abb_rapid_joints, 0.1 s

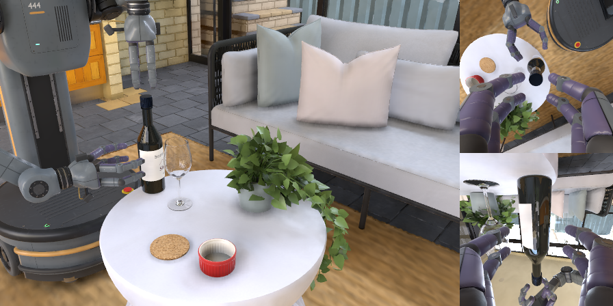R joints 65 56 -123 107 41 44 -82, 503 1 578, 21 98 0, -98 21 0, 102, tips 22 -58 176, 22 63 176, -22 63 176, -22 -63 176. L joints 123 40 -116 104 -66 82 -159, 517 64 814, 0 0 -100, -81 58 0, 42, tips 22 31 176, 22 -30 176, -22 -30 176, -22 30 176. Torso joints 360. Camera 1487 -600 1137, -62 65 -43, 72 69 0
T_ROB_R: MoveAbsJ [65.4,56.5,-123.1,106.9,40.9,44.0,-82.2], vmax, fine, tool0;
T_ROB_R: g_MoveTo 101.5;
T_ROB_R: Set_thumb [22.1,-58.0,176.1];
T_ROB_R: Set_index [22.1,62.7,176.2];
T_ROB_R: Set_middle [-22.1,62.7,176.2];
T_ROB_R: Set_ring [-22.1,-62.7,176.2];
T_ROB_L: MoveAbsJ [123.4,40.0,-115.6,104.3,-66.4,81.6,-158.8], vmax, fine, tool0;
T_ROB_L: g_MoveTo 41.7;
T_ROB_L: Set_thumb [22.1,30.5,175.8];
T_ROB_L: Set_index [22.1,-30.4,175.7];
T_ROB_L: Set_middle [-22.1,-30.5,175.7];
T_ROB_L: Set_ring [-22.1,30.1,175.7];
Set_torso [360.2];

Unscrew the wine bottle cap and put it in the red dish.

T_ROB_R: MoveAbsJ [64.6,54.6,-121.7,106.7,42.5,42.3,-83.3], vmax, fine, tool0;
T_ROB_R: g_MoveTo 87.3;
T_ROB_R: Set_thumb [22.1,-53.5,176.1];
T_ROB_R: Set_index [22.1,51.8,176.2];
T_ROB_R: Set_middle [-22.1,51.8,176.2];
T_ROB_R: Set_ring [-22.1,-51.8,176.2];
T_ROB_L: MoveAbsJ [122.9,39.7,-117.1,104.8,-67.0,79.7,-158.6], vmax, fine, tool0;
T_ROB_L: g_MoveTo 42.0;
T_ROB_L: Set_thumb [22.1,30.7,175.9];
T_ROB_L: Set_index [22.1,-30.8,175.8];
T_ROB_L: Set_middle [-22.1,-30.8,175.8];
T_ROB_L: Set_ring [-22.1,30.5,175.8];
